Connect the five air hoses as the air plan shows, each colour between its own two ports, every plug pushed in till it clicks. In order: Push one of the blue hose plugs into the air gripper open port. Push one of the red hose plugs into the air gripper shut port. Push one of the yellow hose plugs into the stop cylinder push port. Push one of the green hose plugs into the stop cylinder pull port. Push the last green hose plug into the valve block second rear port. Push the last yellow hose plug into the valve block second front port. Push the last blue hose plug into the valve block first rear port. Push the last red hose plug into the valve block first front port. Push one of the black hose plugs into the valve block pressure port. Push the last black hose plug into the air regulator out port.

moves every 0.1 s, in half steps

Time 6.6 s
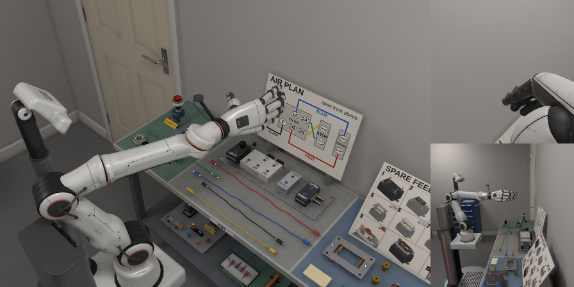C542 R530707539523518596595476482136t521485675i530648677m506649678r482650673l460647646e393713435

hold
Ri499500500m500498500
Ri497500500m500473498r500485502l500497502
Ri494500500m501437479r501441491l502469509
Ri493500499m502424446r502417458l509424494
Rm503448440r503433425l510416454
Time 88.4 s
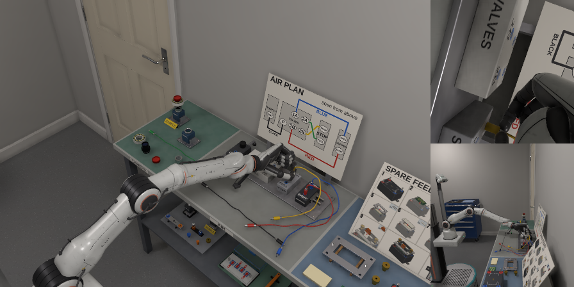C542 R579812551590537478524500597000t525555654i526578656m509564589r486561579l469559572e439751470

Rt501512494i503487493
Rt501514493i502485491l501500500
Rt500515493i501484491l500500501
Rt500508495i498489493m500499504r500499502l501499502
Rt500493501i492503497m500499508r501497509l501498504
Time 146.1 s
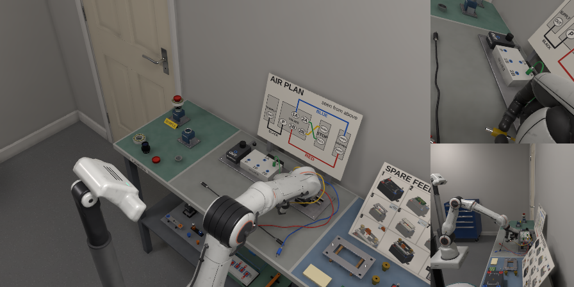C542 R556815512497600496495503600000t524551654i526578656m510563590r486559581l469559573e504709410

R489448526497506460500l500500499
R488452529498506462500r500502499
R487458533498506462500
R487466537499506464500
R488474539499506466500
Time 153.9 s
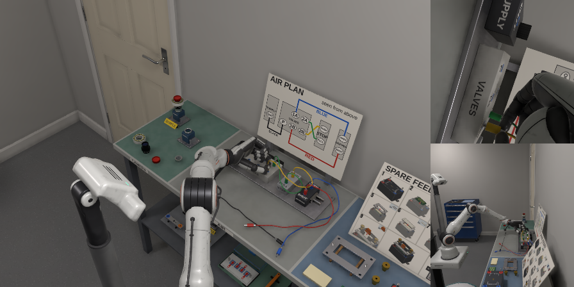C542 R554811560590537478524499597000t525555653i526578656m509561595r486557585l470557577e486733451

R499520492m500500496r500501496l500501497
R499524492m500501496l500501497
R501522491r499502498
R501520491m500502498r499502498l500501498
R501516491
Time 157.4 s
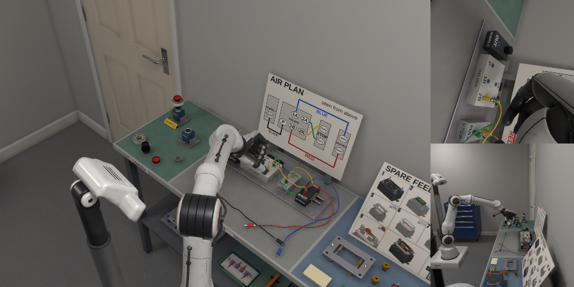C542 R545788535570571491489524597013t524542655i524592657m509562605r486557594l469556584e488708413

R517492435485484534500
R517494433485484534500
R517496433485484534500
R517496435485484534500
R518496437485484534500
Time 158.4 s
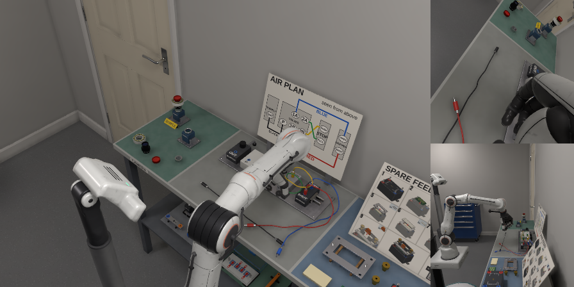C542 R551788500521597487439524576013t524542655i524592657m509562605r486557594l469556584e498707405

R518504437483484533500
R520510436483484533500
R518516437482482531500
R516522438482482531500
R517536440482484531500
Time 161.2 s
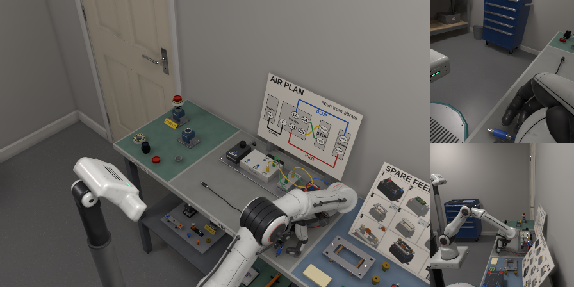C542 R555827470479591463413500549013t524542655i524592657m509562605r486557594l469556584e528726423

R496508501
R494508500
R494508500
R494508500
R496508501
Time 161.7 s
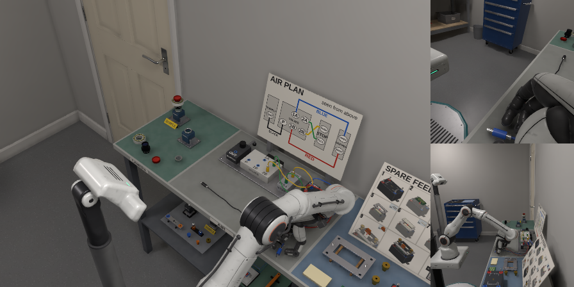C542 R554830471479591463413500549013t524542655i524592657m509562605r486557594l469556584e528726424

R496508501
R494508500
R494508500
R496506501
R499498498
hold
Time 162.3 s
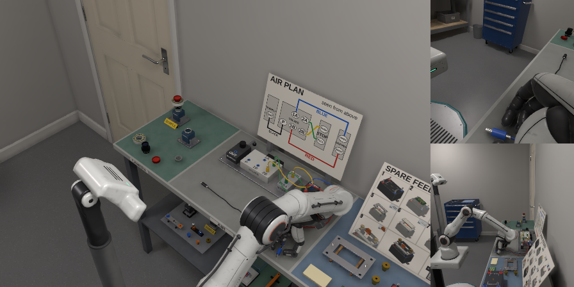C542 R553831471479591463413500549013t525542655i525591656m509562605r486557594l469556584e528727424

hold
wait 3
R499500498t499503500i500497500
R499502498t500504500i501495500
Rt500504500
Rt500503500i500495500
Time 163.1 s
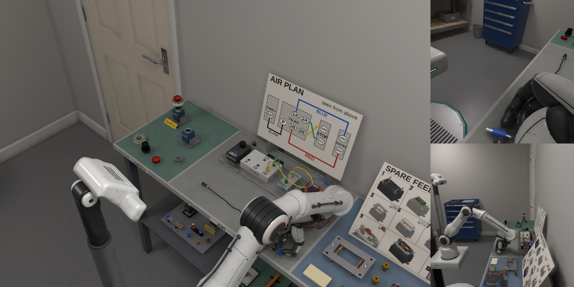C542 R553832471479591463413500549007t525546655i526587656m509562605r486557594l469556584e528727424

R499502498i500495500
R499502498501502502500t499502500i500495500
Rt499503500i500495500
R499502498500500500500t499503500i500495500
Rt499503500i500495500
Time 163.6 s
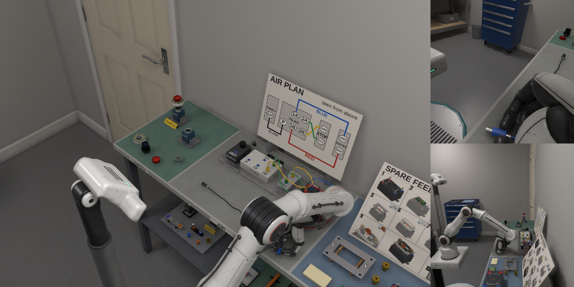C542 R553832471479591463413500550001t525549654i526581657m509562605r486557594l469556584e529727424

Rt499499500i500499500
Rt500502499i501498498m500500499r500500498l501500499
Rt500505498i501495497m500500495r500500496l501501496
Rt500506498i501494497r500500496
Rt500506498m500500495r500500496l501501496
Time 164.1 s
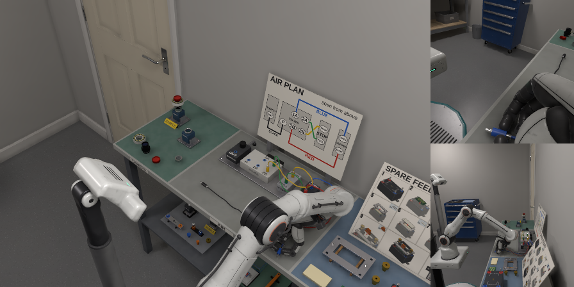C542 R554832471479591463413500550000t525550654i526579656m509562600r486557589l470557580e529727424

R499496498t500508497i501493497m500500496r500500496l501501497
R499480498t501511496i502491496m500500496r500500496l501501497
R501456497501500497500t501509496i501492496m500500496r500501496l500501497
R506430498503504492500t501506498i500495498m500500496r500501496l500500497
R512414497507510486500t501504499i500496499m500500496r500501496l500501497
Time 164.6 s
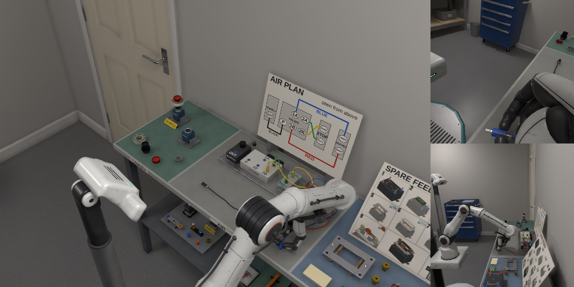C542 R555821471482592466414503552000t524551654i526579656m509562594r486558584l470558575e525723421

R518402497510514481500m500500496r499501496l500501497
R523396497510514477500t501505498i501495498m500501497r499501497
R525394497511516474500t501507497i501493497m500502498r499502498l500501498
R525394497511516474500t501508496i501492496
R525394497509516475500t502509496i502491495m500501499r500502499
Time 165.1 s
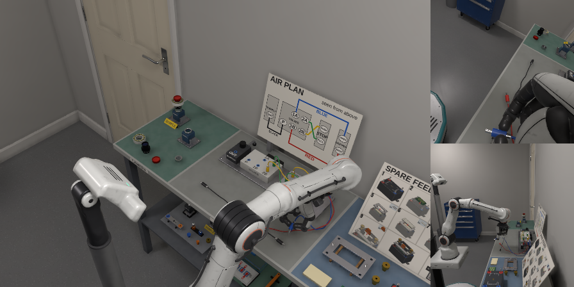C542 R562792471500597477425515565000t524551654i526579657m509564589r486560580l469560572e511711407

R523396499509516475500t502510496i502491495
R519398505512516471500t502511495i502490494
R515400516514518471500
R509410529513518469500t502512495i502489495
R503424540512518470500
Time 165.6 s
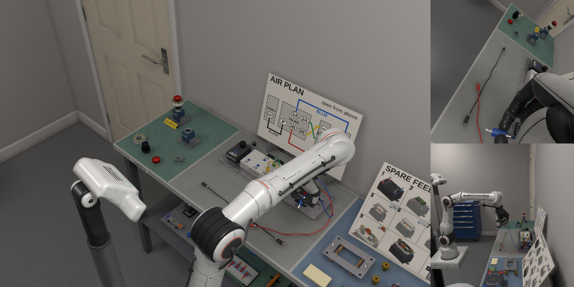C542 R568766476523596486443525578000t525551654i526578657m509564589r486561579l469560572e499706398

R494434554513518469500
R489442565513516469500
R484452573515516468500
R482462580515516468500
R477470589515518468500
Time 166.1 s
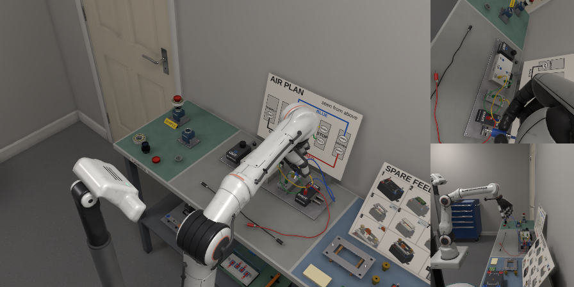C542 R566752496547588489466529590000t525551654i526578657m509564589r486561579l469560572e491704395

R473476595515516468500
R470482602517516467500
R467488606515516468500
R467494606514514471500
R465496607514512471500
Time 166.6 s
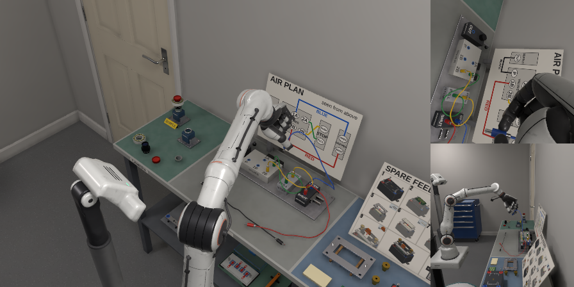C542 R560747525567573488490524597000t525552654i526578657m509564589r486561579l469560572e490706404

R465500607514512471500
R465500607515514468500
R466504608513514469500
R467510608513514469500
R470516604513514469500
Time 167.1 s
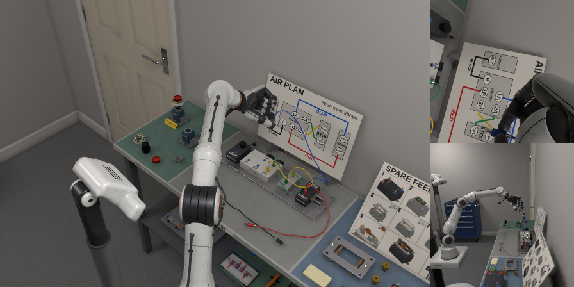C542 R551747557583554483512511599000t525552654i526578657m509564589r486561579l469560572e487717432

R473522601512512471500
R478532591511510474500
R482542580509510475500
R485558566506508478500
R495584547504506483500
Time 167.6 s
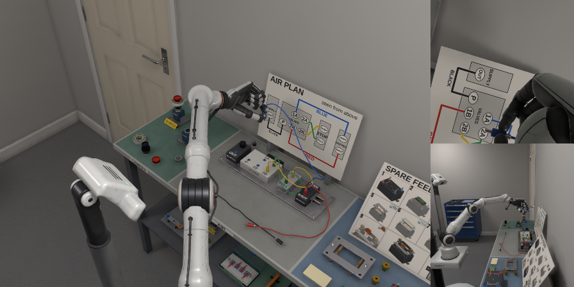C542 R548758576589541478523501597000t525552654i526578657m509564589r486561579l469560572e484734452

R504602526504504488500
R512608508
R514610497
R514608492
R509604494
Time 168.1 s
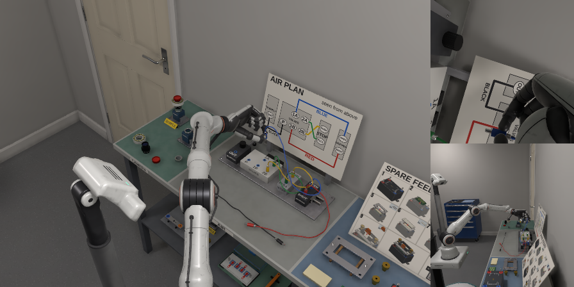C542 R551787578590537478525499597000t525552654i526578657m509564589r486561579l469560572e484740457

R505596496
R502580495
R500560496
R501534497
R499514498
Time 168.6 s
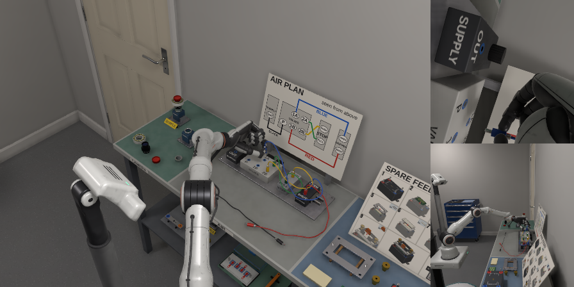C542 R551804578590537478524499597000t525552654i526578657m509564589r486561579l469560572e484745460

Rt502508496i501492495
Rt502505498i501495497
R500496496
Rt501505498
hold
hold
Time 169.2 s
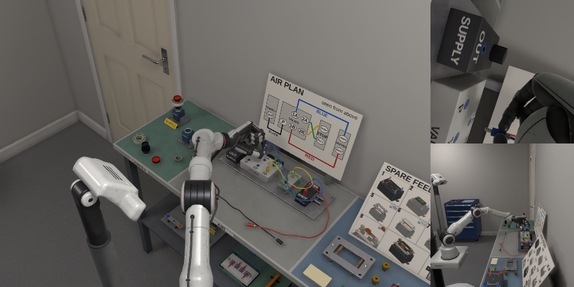C542 R551805578590537478524499597000t526551654i527579657m509564589r486561579l469560572e484745460

hold
R501496497
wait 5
R499512496
R497526497
R497526499
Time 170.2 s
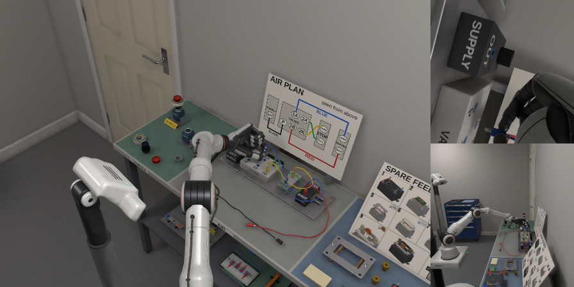C542 R551809578590537478524500597000t526551654i527579657m509564589r486561579l469560572e484747461

R499516498t500505498
R500510496
R500508496
R501506497
R501506497
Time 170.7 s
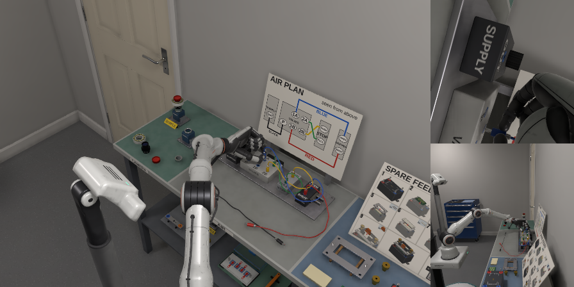C542 R551812578590537478524499597000t526551654i527579657m509564589r486561579l469560572e484747462

R501504497
R501502497
hold
R502500495
R504500494
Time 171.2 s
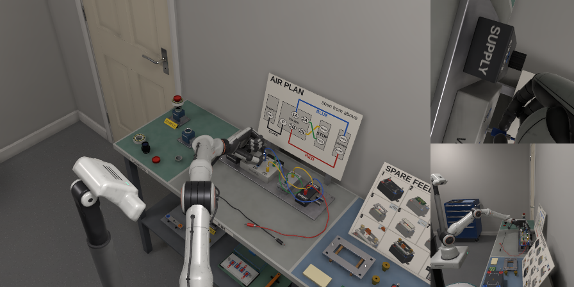C542 R551813577590537478524499597000t526551654i527579657m509564589r486561579l469560572e484748462

R504502494i501494497
R502504495t501507497i501493496
R501506497t501508497i501491496
R501508497t501509496i501490495
R500508496t502510496i502489495
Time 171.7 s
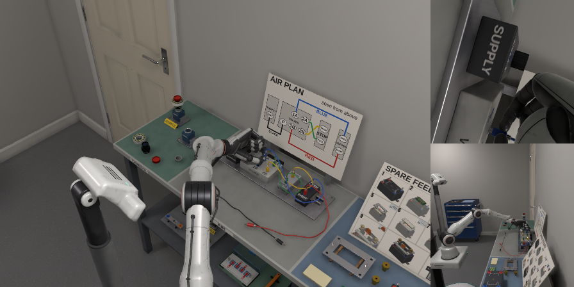C542 R552814577590537478524499597000t525552654i526578657m509564589r486561579l469560572e485748462

Rt502511495i502489494
hold
hold
R501500497t501505498i501494497
R501498497t500500501i500499500
Rt500499500i500501500
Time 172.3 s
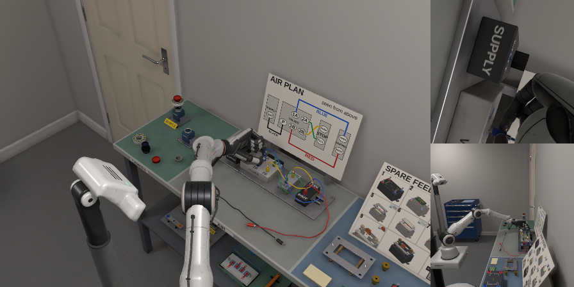C542 R552814577590537478524499597000t525551654i526579657m509564589r486561579l469560572e485748462

Rt500498500i500502500
R500498496t500498499i500502499
R502496495t500497500i499502500
R505484496t500497500i499504500
R509476494t500499500
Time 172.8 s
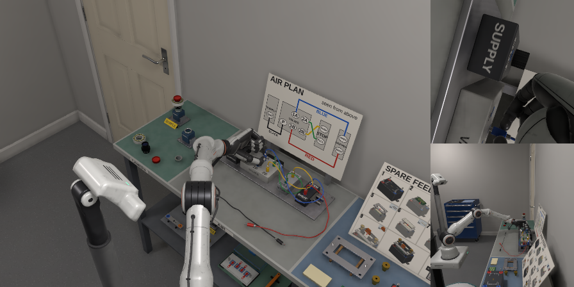C542 R552813577590537478524499597005t525548654i525583657m509564589r486561579l469560572e485747462

R507482495i499504500m500499503r500499502l500499502
Rm500498509r500499505l501498505
Ri500501500m500497511r500498505l502496506
Rt499503501i500496500m500499513r500498512l501497510
Rt500505501i501494500
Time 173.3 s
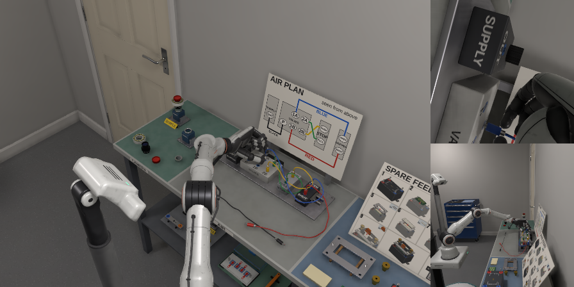C542 R553811577590537478524499597004t525548654i525586657m509561601r486558587l470556580e485746461

Rl500500505
Rt500504500i501494500
Rt500498500i501494500
Rt500501498i500497498
Rt501507496i501494495m500500496r500500497l501501497
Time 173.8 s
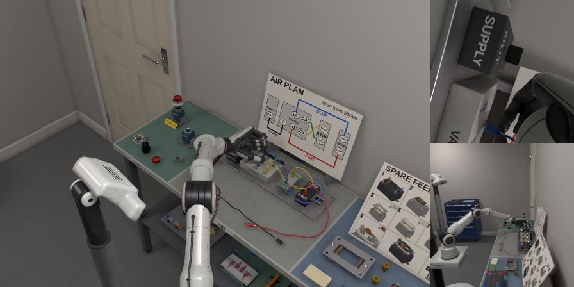C542 R553811577590537478524499597000t525550655i526579658m509561606r486558594l470555584e485746461

Rt502513494i502490493m500499495r500500496l501501496
Rt501508496i501494496r500500496
R499502496t500507497i501492496m500500495r500500496l501501496
R498508494t501509496i502491495m500500495r500500496
R500512494t501510496i502490495m500500496r500501496l500501497
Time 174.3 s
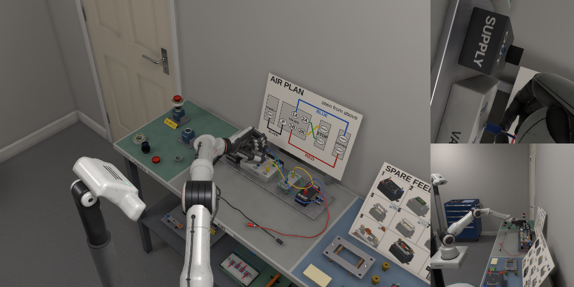C542 R553811577590537478524499597000t524554653i526579656m509561598r486558587l470557578e485746461

R499518492t501512495i502488494m500500496r500501496l500501497
R501522491t502513494i503486493m500500496r500501496l500501497
R499524492t502515493i503484491m500500496r499501496l500501497
R500520494t503517492i504482490m500501497r499501496l500501497
R499518492m500501497r499501497
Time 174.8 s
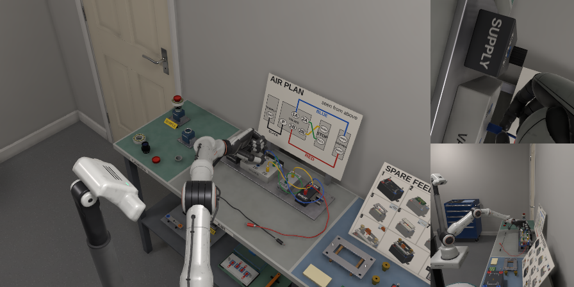C542 R553813577590538478524498597000t524555653i526579656m509561592r486559581l469559573e485747462

R500512494m500502498r500502498
R500504496i504481490m500502498
R501494497
R501488497
R501488497
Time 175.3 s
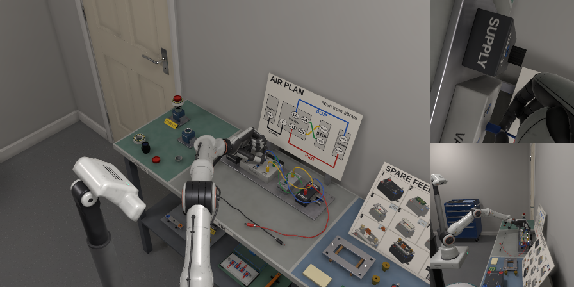C542 R553812577590538478524499597000t525555654i526578656m509564589r486561580l469559572e485747461

hold
hold
Rt501516492i503483491
Rt501515492i503484491
Rt500509495i501491494m500499504r500499502l501499502
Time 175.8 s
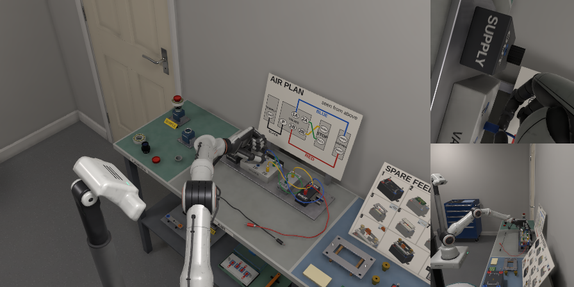C542 R553811577590537478524499597000t526556653i531578657m509564589r486561580l469559572e485746461

Rt499496500i496502497m500497510r500499505l501499505
R499502496t500486504i494513500m499500511r500497512l502496508
Rt501485504i497514501m499500509l501497509
Rt500490501i497511501m500500508
Rt500497499i499503500m500500503r500500503
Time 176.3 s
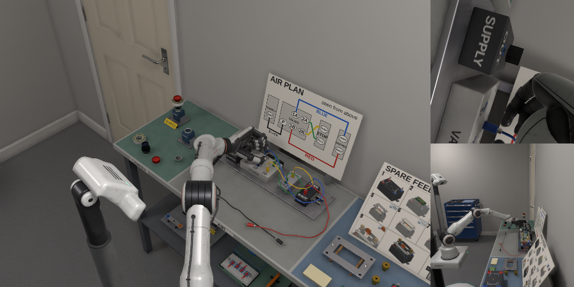C542 R553811577590537478524499597013t525542656i525591657m509562603r486557592l470555583e485746461

Rm500500502l500500502
Rm500500501
Rt500501500
R497496497
R483488500
R467478504
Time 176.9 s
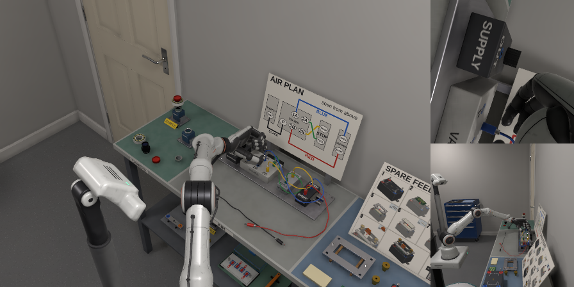C542 R550810577590537478524499597013t525542655i525592656m509562605r486557594l470555585e484746461

R456464509
R455452505
R458434487502498510500
R463422467504498520500
R479426446505498530500
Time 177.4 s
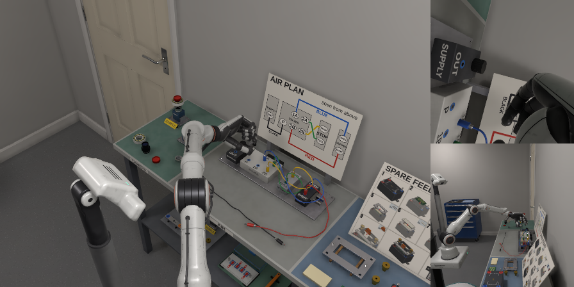C542 R538793573585549481522500598013t525542655i525591656m509562605r486557594l470555585e481733451

R491448435506496536500
R499462427505496539500
R500472425505498539500
R499482427505498539500
R501488426505498541500
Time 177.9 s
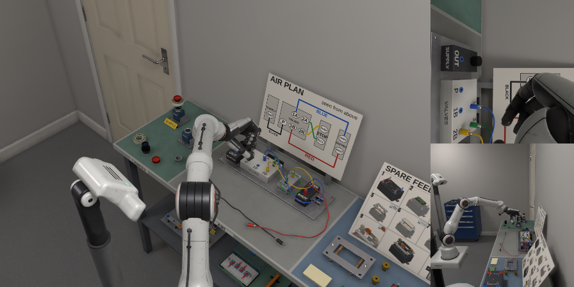C542 R536788556567573487517501598013t525542655i525591656m509562605r486557594l470555585e485717432

R501490426505498541500
R501492426505498541500
R502494424505498541500
R503496426505498541500
R502496428505498541500
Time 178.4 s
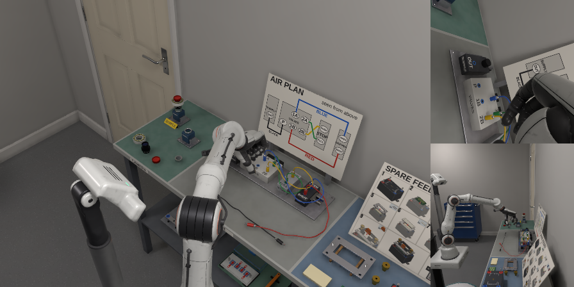C542 R534788537538592494513500599013t525542655i525591656m509562605r486557594l470555585e488707410

R502496428503496540500
R503498426505496539500
R503500426505498541500
R503504426504498542500
R502510428503496540500
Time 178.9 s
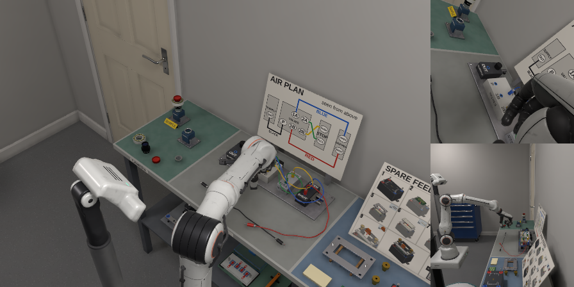C542 R532789519504600501509499600013t525542655i525591656m509562605r486557594l470555585e487704395

R502518428505496539500
R504526428505498541500
R502544430505498539500
R502564435504496537500
R502584441503496533500
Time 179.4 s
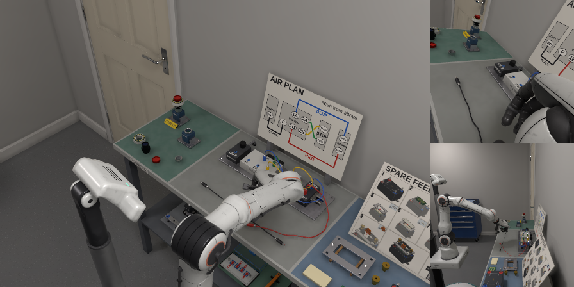C542 R531800501470595507506495600013t525542655i525591656m509562605r486557594l470555585e488704391

R502596450503498529500
R500598463502498521500
R499590477500498511500
R500568489498500505500
R500544496
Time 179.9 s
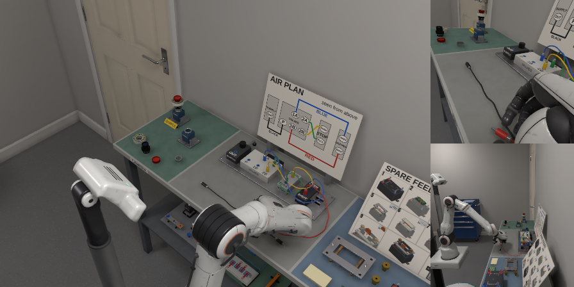C542 R530823495457590507505495600013t525542655i525591656m509562605r486557594l470555585e499706401

R500522496
R499506498
R499500498
hold
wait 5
R498498501
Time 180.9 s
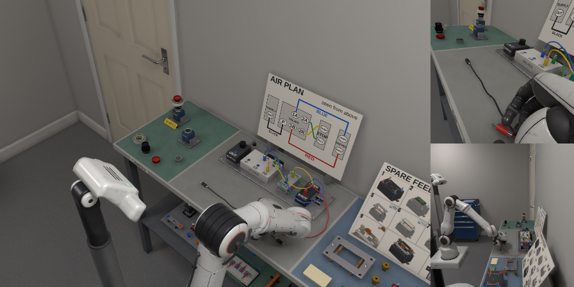C542 R530825494458590507506495600013t525542655i525591656m509562605r486557594l470555585e501707402

hold
R499498498
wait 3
R500500500
R501504504
R502506506
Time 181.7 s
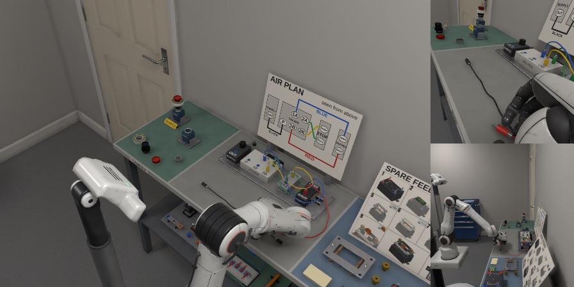C542 R530825495458590507506495600013t525542655i525591656m509562605r486557594l470555585e501707402

R502508506
R502506506
R503506507502500499500
R503506507
R500508506
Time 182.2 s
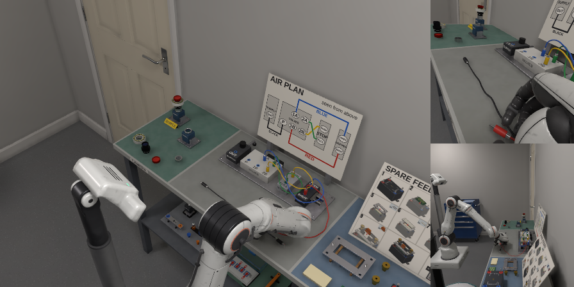C542 R531828497458590507506495600013t525542655i525591656m509562605r486557594l470555585e503708405

R500508504
R499508503
R499508503
R500508504
R500508504
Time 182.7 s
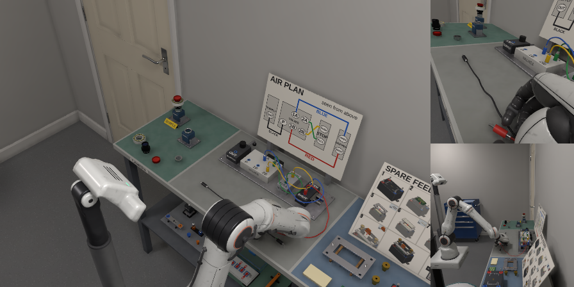C542 R531830499458590507506495600013t525542655i525591656m509562605r486557594l470555585e505709407

R500508504
R501506502
R499498496
hold
hold
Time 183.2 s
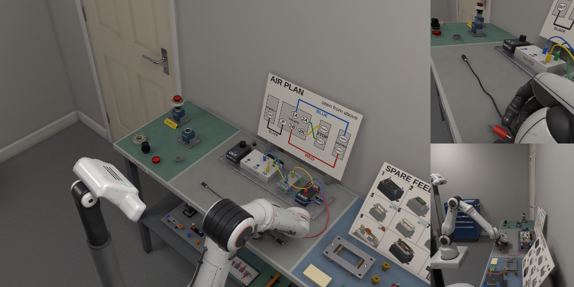C542 R531831499458590507506495600013t525542655i525591656m509562605r486557594l470555585e505709407

hold
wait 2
R501500497t500504500i500496500
R501502497i500495500
hold
Rt499503500i500495500
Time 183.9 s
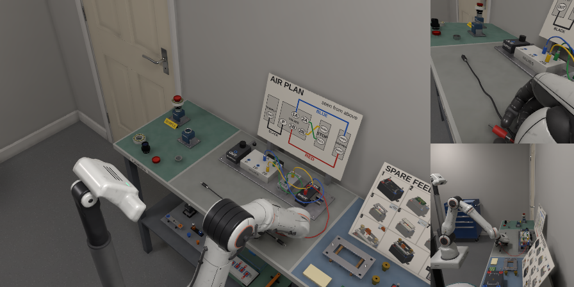C542 R531831499458590508506494600007t525546655i525587656m509562605r486557594l470555585e505709407

hold
Rt500502500i501495500
R499504498t500503500i501495500
Rt500503500i501495500
Rt500503500i500495500
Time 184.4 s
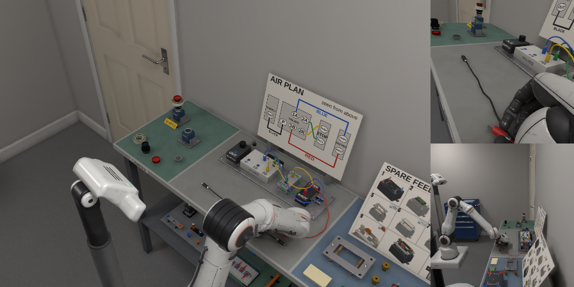C542 R531831500458590508506494600000t525550655i526581657m509562605r486557594l470555585e505709407

Rt500499500i499500500
Rt500502499i500497499m500500499r500500499l500500499
Rt500505498i501495498m500500496r500500496l501500496
Rt500508497i501493497m500499495
R499502496t501507497i501493497m500500495r500500496l501501496
